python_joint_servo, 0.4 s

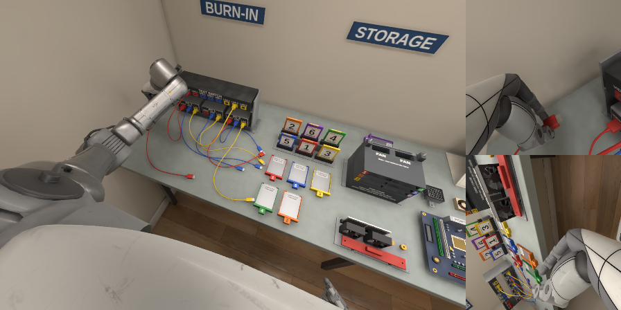R joints -53 13 3 121 105 -44 56, 230 -223 89, 62 71 31, 49 -4 -87, 9, tips 16 33 135, 16 68 135, 7 47 80, -11 44 71. L joints 29 42 -17 73 8 -92 98, 657 605 163, 12 1 -99, -3 -100 -2, 5, tips 16 -36 134, 17 -65 136, 7 -48 68, -11 -46 60. Torso joints 912. Base. Head 22 55. Camera 119 28 756, 53 21 -82, 38 -93 0
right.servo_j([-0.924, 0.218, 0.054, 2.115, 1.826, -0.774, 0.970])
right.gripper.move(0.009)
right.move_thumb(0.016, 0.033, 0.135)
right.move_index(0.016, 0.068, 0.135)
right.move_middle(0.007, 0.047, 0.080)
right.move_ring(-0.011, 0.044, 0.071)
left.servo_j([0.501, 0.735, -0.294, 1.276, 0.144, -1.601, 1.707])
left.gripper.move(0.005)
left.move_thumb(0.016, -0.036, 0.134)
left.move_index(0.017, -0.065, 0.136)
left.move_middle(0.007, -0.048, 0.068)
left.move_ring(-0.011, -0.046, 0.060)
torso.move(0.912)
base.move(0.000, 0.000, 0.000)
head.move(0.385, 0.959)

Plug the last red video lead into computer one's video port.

right.servo_j([-0.925, 0.218, 0.054, 2.116, 1.827, -0.775, 0.968])
right.move_thumb(0.015, 0.032, 0.134)
left.servo_j([0.613, 0.670, -0.349, 1.132, 0.113, -1.604, 1.755])
left.gripper.move(0.000)
left.move_thumb(0.020, -0.074, 0.116)
left.move_index(0.025, -0.027, 0.115)
